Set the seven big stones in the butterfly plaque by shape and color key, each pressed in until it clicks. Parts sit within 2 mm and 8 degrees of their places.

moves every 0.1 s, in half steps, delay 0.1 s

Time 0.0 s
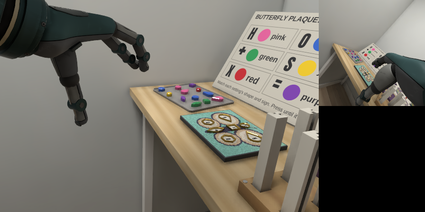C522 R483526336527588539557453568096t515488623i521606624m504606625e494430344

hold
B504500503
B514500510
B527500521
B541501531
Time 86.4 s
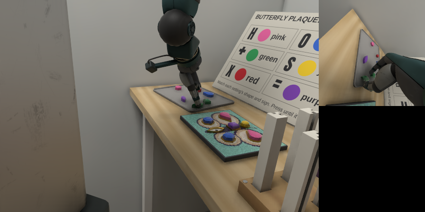C522 R528558418535593495514500599016t515524624i515567625m507543573e515420401

R508494500517564544500t500502500
R507496498524570545500
R507498495528574544500
R505500491535574539500
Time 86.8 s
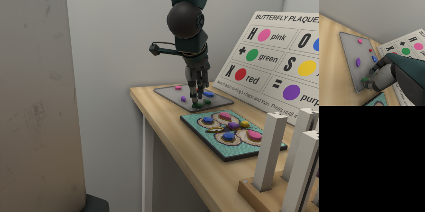C522 R528556418501600500558499581013t515527624i515567625m507544574e519416399

R504502490539572535500
R502502491540562528500
R500502492537550522500
R498502493531536514500
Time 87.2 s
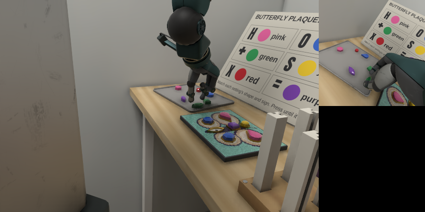C522 R528556417484594531589500546013t515527624i515567625m507544574e521422396

R500502494522524509500
R500502497514514505500
hold
R501502499503502500500
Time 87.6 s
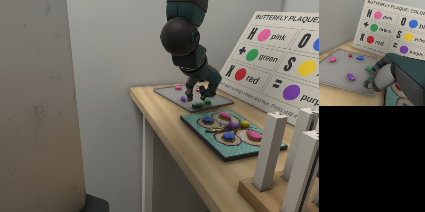C522 R527556417484587546595500531013t515527624i515567625m507544574e521426396

hold
hold
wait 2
R503500497t500493500i500506500
R507502493497500500500
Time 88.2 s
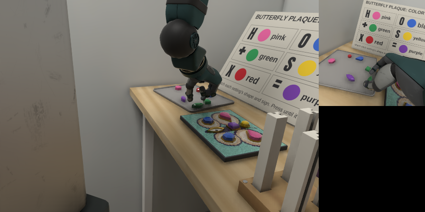C522 R528557417485587547595500531013t515527624i515567625m507544574e521426395

R507506493i500505500
R505512497499500499500
R501516499
R500516500
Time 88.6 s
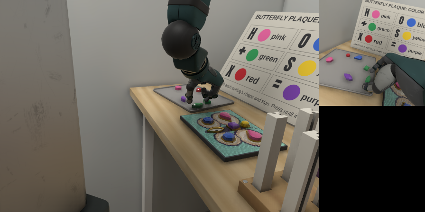C522 R529558416485588546595500531023t515521624i515573626m507544574e522428394

R500512500
R500508500
hold
hold
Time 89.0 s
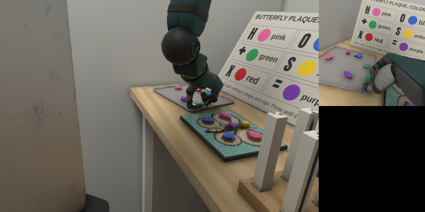C522 R529561416485588545595500531023t515520624i515573626m507544574e522430394

hold
Rt500502500i500498500
Rt500505499i500495499m500500498
Rm500500497
Rm500500497
Rt500503500m500500497
Rm500500497
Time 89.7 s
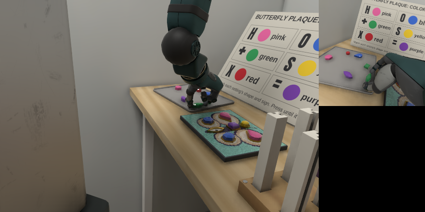C522 R529561416485588546595500531019t515523624i515571625m507544571e522430394

hold
hold
R500488500
R500476497
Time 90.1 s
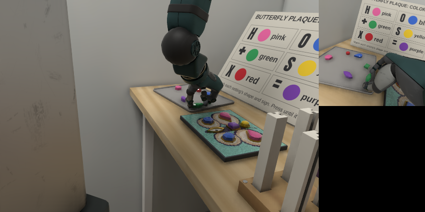C522 R529560416485588546595500531019t515523624i515571625m507544569e522429394

R501464484496500499500
R502460467491498498500
R507466439483498495500
R509478414478496494500
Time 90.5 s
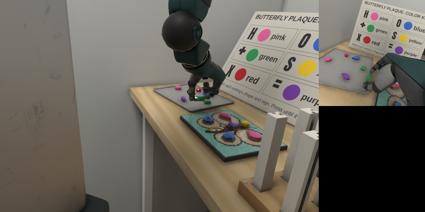C522 R529553409487591540595500532019t515523624i515571625m507544569e526421393

R510488396475496491500
R511494392474496490500
R510500399474496490500
R508504416477496493500
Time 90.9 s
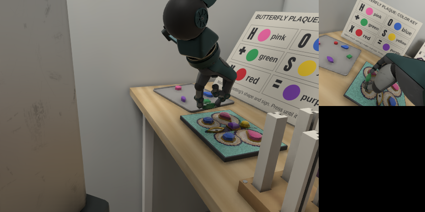C522 R531551390491596525594500534019t515523624i515571625m507544569e534419385

R506506436483498495500
R506508457490498496500
R504508477494500497500
R502508491
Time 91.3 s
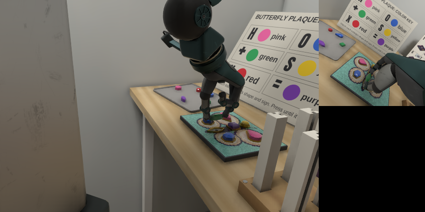C522 R533553377495599514593500536019t515523624i515571625m507544569e540421376

R500506497
hold
hold
hold
hold
